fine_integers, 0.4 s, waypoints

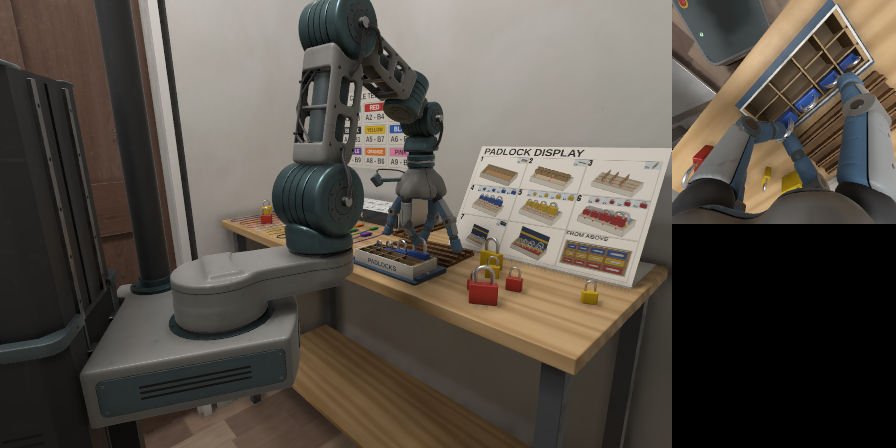R 494 185 900, 0 0 -100, 92 40 0, 1, tips 0 -10 156, 97 0 156, 0 10 156, -97 0 156. Base. Camera 90 -571 1146, 26 94 -24, 96 -27 -4
49417,18517,90045,17265,26238,-27,102,0,-992,15606,9733,0,15561,0,1010,15605,-9682,0,15573,0,0,0

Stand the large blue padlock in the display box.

49423,18528,89835,17372,26157,1,0,0,-176,15075,9718,0,15566,0,-428,14708,-9776,0,15576,51,1,3
